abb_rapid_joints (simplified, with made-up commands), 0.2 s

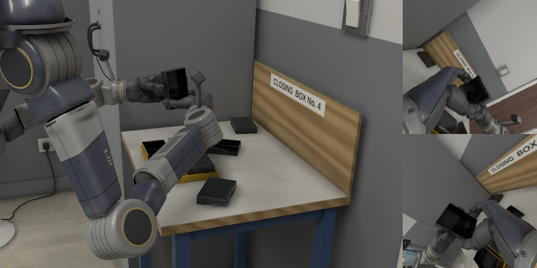R joints 52 30 -78 98 97 -39 21, 455 52 171, -25 96 -10, 97 25 1, 65, tips 15 6 124, 24 87 126, 6 87 125, -10 42 56, -22 42 51. L joints -36 -16 38 115 93 -36 18, 447 81 204, 26 -96 14, -97 -26 0, 61, tips 15 -8 125, 24 -85 126, 7 -85 126, -10 -41 58, -21 -40 52. Torso joints 579. Base. Camera -38 -952 514, 45 81 -37, 88 -48 1
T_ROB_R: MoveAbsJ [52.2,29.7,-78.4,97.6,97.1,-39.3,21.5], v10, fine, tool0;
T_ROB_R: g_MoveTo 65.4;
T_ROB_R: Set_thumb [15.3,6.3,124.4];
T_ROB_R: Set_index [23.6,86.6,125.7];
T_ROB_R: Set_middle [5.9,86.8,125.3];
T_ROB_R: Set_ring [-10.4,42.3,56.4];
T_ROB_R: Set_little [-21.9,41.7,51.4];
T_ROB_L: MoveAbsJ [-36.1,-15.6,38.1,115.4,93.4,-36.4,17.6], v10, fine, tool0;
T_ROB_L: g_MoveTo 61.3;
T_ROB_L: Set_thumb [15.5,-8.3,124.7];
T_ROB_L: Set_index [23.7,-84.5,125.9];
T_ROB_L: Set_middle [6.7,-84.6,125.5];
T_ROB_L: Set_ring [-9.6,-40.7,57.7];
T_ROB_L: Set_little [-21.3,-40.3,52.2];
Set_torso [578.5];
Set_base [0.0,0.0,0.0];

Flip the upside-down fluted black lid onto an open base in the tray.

T_ROB_R: MoveAbsJ [54.9,30.1,-76.8,96.9,99.7,-43.3,19.5], v150, fine, tool0;
T_ROB_R: g_MoveTo 74.9;
T_ROB_R: Set_thumb [15.3,0.2,124.4];
T_ROB_R: Set_index [23.6,92.6,125.7];
T_ROB_R: Set_middle [5.9,92.8,125.2];
T_ROB_R: Set_ring [-10.5,42.4,57.3];
T_ROB_R: Set_little [-21.4,41.3,51.6];
T_ROB_L: MoveAbsJ [-36.2,-15.4,38.4,115.4,93.3,-36.9,17.6], v10, fine, tool0;
T_ROB_L: g_MoveTo 46.4;
T_ROB_L: Set_thumb [15.9,-21.7,123.9];
T_ROB_L: Set_index [23.3,-78.5,125.8];
T_ROB_L: Set_middle [6.5,-76.3,124.4];
T_ROB_L: Set_ring [-10.5,-41.5,56.9];
T_ROB_L: Set_little [-21.1,-40.7,51.8];
